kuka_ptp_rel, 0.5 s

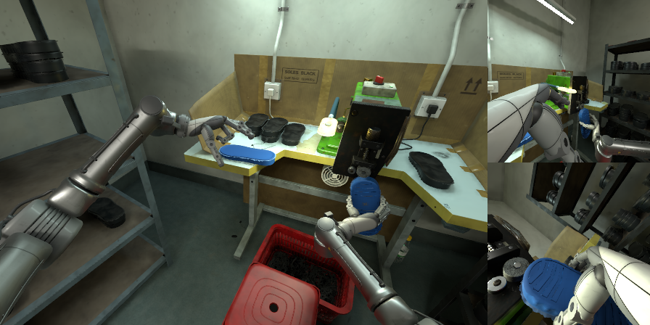R joints 29 22 -21 70 106 81 -5, 757 -448 731, 90 -42 13, -44 -87 23, 84, tips 10 -2 133, 25 98 135, 6 99 135, -12 102 131. L joints 61 36 -26 82 109 -63 0, 709 22 969, -33 -68 -65, -62 68 -40, 104, tips 9 10 133, 25 -111 135, 7 -113 136, -11 -43 71. Torso joints 559. Base. Head 0 32. Camera 147 -1 1279, 84 0 -54, 0 -100 0

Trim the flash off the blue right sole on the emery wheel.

R: PTP_REL {A1 0.57, A2 -3.76, A3 8.93, A4 6.08, A5 12.16, A6 -0.50, A7 7.60}
R: GRIP(69.1)
R: SET_ring({ring_x 1.1, ring_y 0.6, ring_z 0.3})
L: PTP_REL {A1 -0.06, A2 0.04, A3 -0.01, A4 0.17, A5 -0.03, A6 0.06, A7 0.07}
